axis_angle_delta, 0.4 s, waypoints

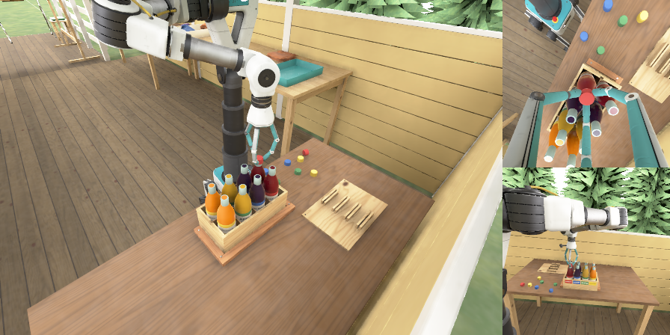R 502 -202 214, 0 0 -100, 99 13 0, 25, tips 0 -17 198, 16 10 199, -17 10 199. Base. Camera 1005 -591 721, -62 44 -66, 57 82 2

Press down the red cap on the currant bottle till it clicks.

position: 0.1 0.4 0.5; rotation: 0.40 -0.91 -0.01 1.5; gripper: 1.0; thumb: 0.0 2.2 -0.8; index: -3.1 -1.8 -1.4; middle: 3.1 -1.8 -1.4
base: 0.0 0.0 0.0
